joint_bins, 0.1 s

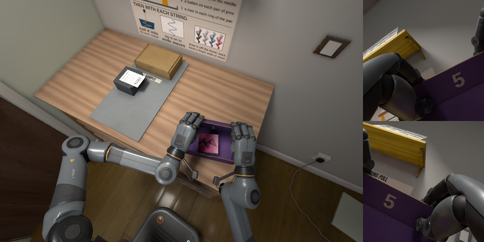R joints 24 26 -31 113 -24 -20 62, 626 -3 1073, 76 52 -38, 37 12 92, 2, tips 17 39 122, 25 59 124, 6 56 124, -13 55 121. L joints 47 63 -65 127 -39 -80 104, 588 119 1073, 93 3 -37, -37 -12 -92, 2, tips 17 -36 122, 24 -56 125, 6 -53 124, -13 -52 122. Torso joints 563. Base. Camera 321 5 1636, 36 27 -89, 55 -84 -3

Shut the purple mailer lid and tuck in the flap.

133 135 125 131 137 120 129 24 128 123 128 128 133 128 128 132 128 128 133 128 129 128 131 131 137 128 125 26 128 132 128 128 124 128 128 124 128 128 123 128 128 128 128 128
